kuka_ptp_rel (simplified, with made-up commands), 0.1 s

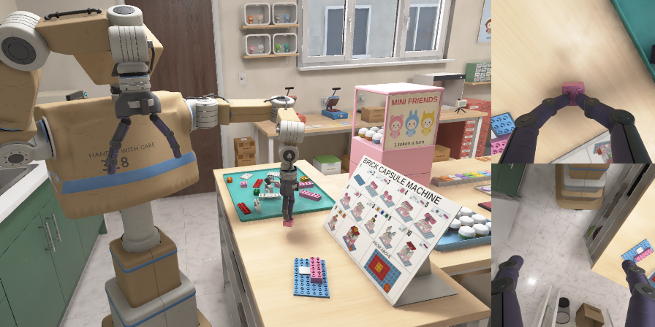R joints 148 -8 -113 72 -84 63 71, 343 -55 419, 0 0 -100, 0 100 0, 126, tips 0 -74 146, 0 74 147. L joints 83 76 -95 118 -80 -8 70, 279 441 75, 0 0 -100, -48 88 0, 6, tips 0 11 146, 0 -12 147. Torso joints 543. Base. Camera 1002 -283 629, -76 57 -33, 61 79 -4

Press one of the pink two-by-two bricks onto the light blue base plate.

R: PTP_REL {A1 0.04, A2 -0.03, A3 -0.02, A4 -0.05, A5 -0.03, A6 0.05, A7 -0.05}
L: PTP_REL {A1 2.28, A2 -3.72, A3 -2.53, A4 -2.70, A5 0.57, A6 1.15, A7 2.59}
L: GRIP(0.0)
